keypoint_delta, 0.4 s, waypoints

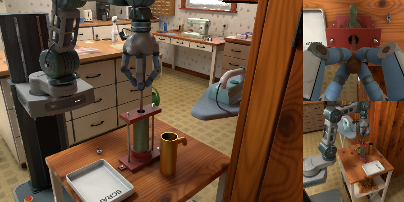R -29 259 754, 0 100 0, 100 0 -6, 17, tips 0 -18 157, 19 0 157, 0 18 157, -18 0 157. Camera 564, 1 40 92, 100 -2 0

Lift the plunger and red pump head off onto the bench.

R499453500516500499486500501t500521488i471500481m500468479r531500479
